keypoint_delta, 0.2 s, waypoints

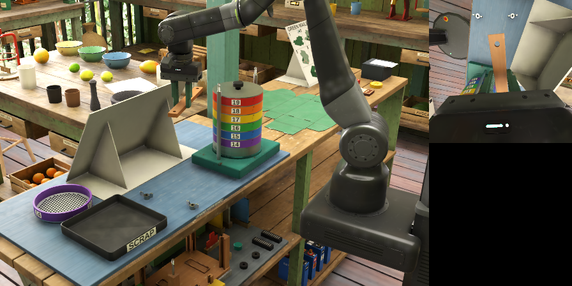R -94 533 1422, 0 100 0, -96 0 29, 27. Camera 796, 0 42 91, 100 0 0

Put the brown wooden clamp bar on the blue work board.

R485542468476499510524499491
